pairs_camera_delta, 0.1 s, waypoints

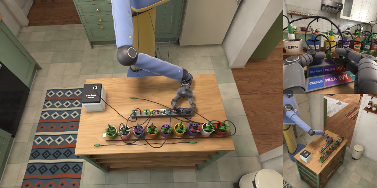R 267 112 1224, -23 86 -45, -97 -19 13, 24, tips 0 -24 159, 15 23 160, -15 24 161. Base. Camera 2071, -4 -50 -87

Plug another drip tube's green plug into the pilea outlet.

position x=+7 y=-66 z=+15 rotation rx=+13.8 ry=+3.9 rz=-15.3 grip=-1 thumb thumb_x=+0 thumb_y=+0 thumb_z=+0 index index_x=+0 index_y=+1 index_z=+0 middle middle_x=+0 middle_y=-1 middle_z=+0 | base forward=+0 left=+0 turn_left=+0.0
